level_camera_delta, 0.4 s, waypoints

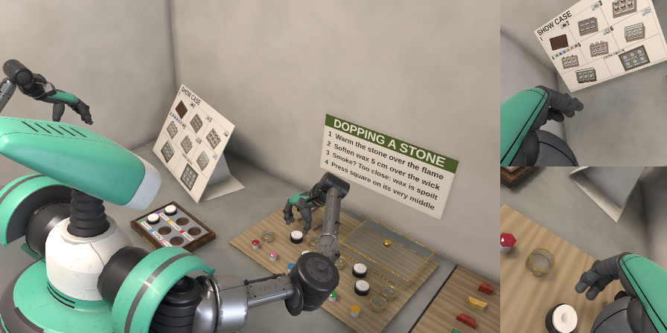R 156 863 1044, 0 100 -1, -62 0 79, 48, tips 15 15 125, 24 78 126, 6 79 126, -10 40 66, -21 39 59. L -511 607 1165, 0 100 0, -59 0 -81, 96, tips 15 12 123, 21 -106 124, 4 -106 125, -13 -107 122, -28 -104 102. Base. Camera 932, 1 53 85, 100 -1 0

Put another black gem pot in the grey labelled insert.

R499521501500500500501t500501500i500499500m500499500r500500499l500500499 L500500500 B500500500
